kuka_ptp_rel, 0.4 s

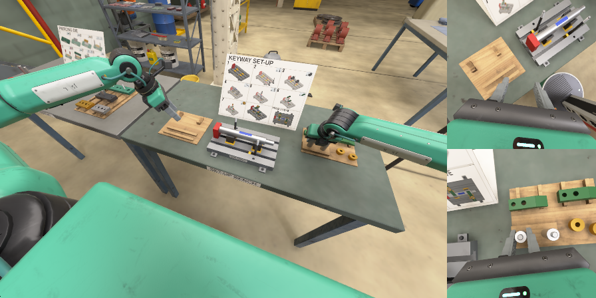R joints 89 38 -104 97 -119 62 65, 700 -173 55, 47 3 -88, 7 -100 0, 22. L joints 101 83 -95 121 -83 69 -8, 509 375 191, 30 -30 -90, -71 -71 0, 55. Torso joints 640. Base. Camera 126 29 565, 59 23 -78, 36 -93 0

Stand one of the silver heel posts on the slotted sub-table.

R: PTP_REL {A1 2.36, A2 -2.77, A3 0.87, A4 0.41, A5 1.99, A6 2.98, A7 1.63}
R: GRIP(0.0)
L: PTP_REL {A1 0.00, A2 0.05, A3 0.00, A4 -0.01, A5 0.03, A6 -0.01, A7 -0.06}
